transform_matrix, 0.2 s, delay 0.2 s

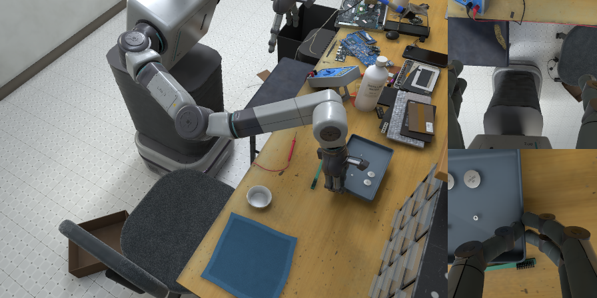R 890 -315 811, 31 1 -95, -5 -100 -3, 0, tips 0 -6 144, 12 7 146, -12 8 146. L 565 -26 1022, 0 0 -100, 0 -100 0, 126, tips 0 75 145, 12 -74 147, -12 -74 147. Camera 902 -843 1609, -36 48 -80, 85 52 -8
right matrix: 0.951 -0.052 0.306 0.890 -0.058 -0.998 0.009 -0.315 0.305 -0.026 -0.952 0.811; gripper: 0.000; thumb: 0.000 -0.006 0.144; index: 0.012 0.007 0.146; middle: -0.012 0.008 0.146
left matrix: 1.000 0.000 -0.001 0.565 0.000 -1.000 0.003 -0.026 -0.001 -0.003 -1.000 1.022; gripper: 0.126; thumb: 0.000 0.075 0.145; index: 0.012 -0.074 0.147; middle: -0.012 -0.074 0.147

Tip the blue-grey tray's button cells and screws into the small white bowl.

right matrix: 0.966 0.059 0.252 0.883 0.066 -0.998 -0.019 -0.326 0.250 0.035 -0.968 0.826; thumb: 0.000 0.029 0.116; index: 0.012 -0.024 0.126; middle: -0.012 -0.024 0.126
left matrix: 1.000 0.000 -0.002 0.565 0.000 -1.000 0.003 -0.026 -0.002 -0.003 -1.000 1.022
